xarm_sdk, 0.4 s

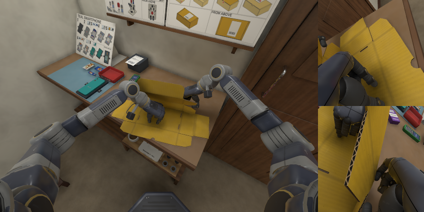R 553 -147 56, -11 -6 -99, 39 92 -10, 29, tips 16 16 107, 16 78 108, 6 44 74, -10 40 66, -21 39 60. L 481 16 18, 5 1 -100, 14 99 2, 22, tips 14 -12 127, 18 -53 126, 6 -45 63, -10 -43 56, -22 -42 51. Base. Head 0 50. Camera 111 5 587, 64 0 -77, 0 -100 0
right.set_servo_cartesian([553.4, -146.7, 55.8, -174.2, -4.3, 156.8])
right.set_gripper_position(261)
right.move_thumb(16.2, 16.4, 106.7)
right.move_index(15.7, 78.0, 108.4)
right.move_middle(6.3, 43.8, 74.4)
right.move_ring(-9.9, 40.0, 66.3)
right.move_little(-21.3, 39.2, 59.7)
left.set_servo_cartesian([481.0, 15.9, 17.9, 178.7, 3.0, 171.9])
left.set_gripper_position(191)
left.move_thumb(14.5, -12.3, 127.5)
left.move_index(17.8, -52.8, 126.1)
left.move_middle(6.4, -44.8, 62.6)
left.move_ring(-10.1, -43.5, 55.6)
left.move_little(-21.9, -41.9, 50.6)
base.move(0.0, 0.0, 0.0)
head.move(-0.1, 49.9)

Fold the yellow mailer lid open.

right.set_servo_cartesian([551.4, -144.7, 55.0, -174.0, -4.9, 157.0])
right.set_gripper_position(260)
right.move_thumb(16.6, 16.2, 106.4)
right.move_index(15.7, 76.0, 106.4)
right.move_middle(6.3, 43.8, 74.5)
right.move_ring(-9.9, 40.0, 66.5)
right.move_little(-20.5, 39.3, 59.3)
left.set_servo_cartesian([481.3, 15.2, 0.8, 179.9, 2.8, 171.8])
left.set_gripper_position(56)
left.move_thumb(15.5, -29.8, 126.4)
left.move_index(16.7, -64.4, 127.2)
left.move_middle(6.4, -44.6, 63.2)
left.move_ring(-10.2, -43.7, 55.5)
left.move_little(-21.5, -41.9, 50.6)
base.move(0.1, 0.0, 0.0)
